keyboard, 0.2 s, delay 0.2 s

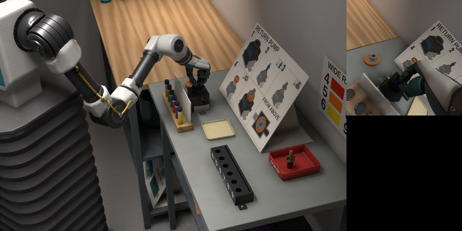R 32 992 1606, 1 100 0, 85 -1 52, 4, tips 15 37 124, 24 56 125, 7 56 125, -10 42 58, -21 41 53. Base. Camera 1098, -3 58 82, 100 6 0

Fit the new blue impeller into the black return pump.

> z8 thumb 0 -6 0 index 0 6 0 middle 0 5 0
